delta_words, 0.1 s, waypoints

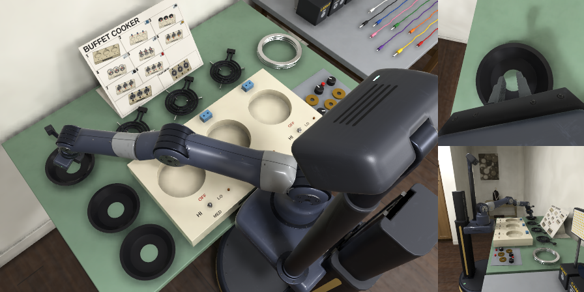R -529 1073 557, -42 90 15, 33 0 94, 26. Base. Camera 1118, 0 87 50, 100 0 0

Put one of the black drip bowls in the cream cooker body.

R down 13 away 1 tipaway 0 B500500500
